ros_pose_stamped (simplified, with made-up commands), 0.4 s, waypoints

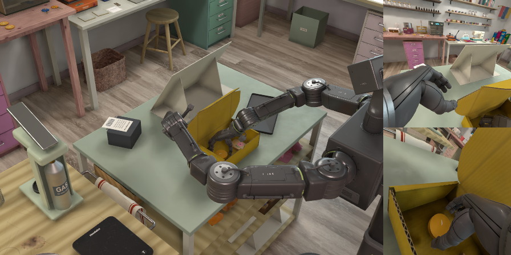R 578 65 835, -3 6 -100, 89 46 0, 66, tips 13 0 105, 18 78 105, 4 78 105, -11 79 102, -23 80 90. L 659 216 1031, -1 -71 -71, -100 0 1, 26, tips 12 -20 104, 18 -59 105, 3 -58 105, -11 -59 102, -23 -61 92. Base. Camera -224 1139 2027, 52 -58 -62, -74 -68 1
right_pose: {position: {x: 0.5781, y: 0.0647, z: 0.8347}, orientation: {x: -0.521, y: -0.853, z: -0.018, w: 0.030}}
right_gripper: {position: 0.0658}
right_thumb: {thumb_x: 0.0128, thumb_y: -0.0001, thumb_z: 0.1045}
right_index: {index_x: 0.0178, index_y: 0.0782, index_z: 0.1053}
right_middle: {middle_x: 0.0035, middle_y: 0.0783, middle_z: 0.1055}
right_ring: {ring_x: -0.0107, ring_y: 0.0788, ring_z: 0.1020}
right_little: {little_x: -0.0230, little_y: 0.0797, little_z: 0.0899}
left_pose: {position: {x: 0.6594, y: 0.2162, z: 1.0307}, orientation: {x: 0.653, y: -0.653, z: 0.267, w: 0.275}}
left_gripper: {position: 0.0255}
left_thumb: {thumb_x: 0.0124, thumb_y: -0.0202, thumb_z: 0.1044}
left_index: {index_x: 0.0177, index_y: -0.0585, index_z: 0.1052}
left_middle: {middle_x: 0.0032, middle_y: -0.0582, middle_z: 0.1049}
left_ring: {ring_x: -0.0109, ring_y: -0.0594, ring_z: 0.1024}
left_little: {little_x: -0.0233, little_y: -0.0610, little_z: 0.0921}
base: {forward: 0.0000, left: 0.0000, turn_left: 0.000}

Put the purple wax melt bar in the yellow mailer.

right_pose: {position: {x: 0.5769, y: 0.0610, z: 0.9070}, orientation: {x: -0.524, y: -0.851, z: -0.023, w: 0.031}}
right_gripper: {position: 0.0659}
right_thumb: {thumb_x: 0.0125, thumb_y: -0.0007, thumb_z: 0.1046}
right_index: {index_x: 0.0177, index_y: 0.0784, index_z: 0.1053}
right_middle: {middle_x: 0.0036, middle_y: 0.0782, middle_z: 0.1054}
right_ring: {ring_x: -0.0106, ring_y: 0.0787, ring_z: 0.1020}
right_little: {little_x: -0.0229, little_y: 0.0790, little_z: 0.0903}
left_pose: {position: {x: 0.6591, y: 0.2160, z: 1.0308}, orientation: {x: 0.653, y: -0.653, z: 0.267, w: 0.275}}
left_gripper: {position: 0.0257}
left_thumb: {thumb_x: 0.0125, thumb_y: -0.0205, thumb_z: 0.1045}
left_index: {index_x: 0.0177, index_y: -0.0587, index_z: 0.1052}
left_ring: {ring_x: -0.0109, ring_y: -0.0595, ring_z: 0.1024}
left_little: {little_x: -0.0234, little_y: -0.0617, little_z: 0.0920}
base: {forward: -0.0001, left: 0.0000, turn_left: 0.000}
